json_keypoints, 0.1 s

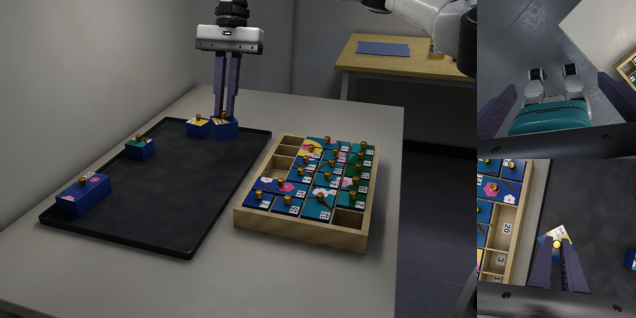R 254 -640 150, 26 21 -94, 63 -78 0, 12. L 301 -53 362, 0 0 -100, 0 -100 0, 128. Base. Camera 698 57 484, -50 -72 -48, -82 57 -1
{"right": {"points": [222.8, -665.2, 262.9, 243.4, -627.8, 149.6, 263.8, -652.9, 149.6]}, "left": {"points": [301.0, -53.0, 482.2, 301.1, -127.2, 362.3, 300.8, 20.8, 362.1]}, "base": [0.0, 0.0, 0.000]}

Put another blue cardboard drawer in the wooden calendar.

{"right": {"points": [182.3, -659.8, 262.8, 196.0, -620.9, 149.7, 212.5, -632.1, 149.5]}, "left": {"points": [300.8, -52.6, 482.4, 301.0, -126.8, 362.5, 300.7, 21.2, 362.2]}, "base": [-0.1, 0.0, 0.000]}
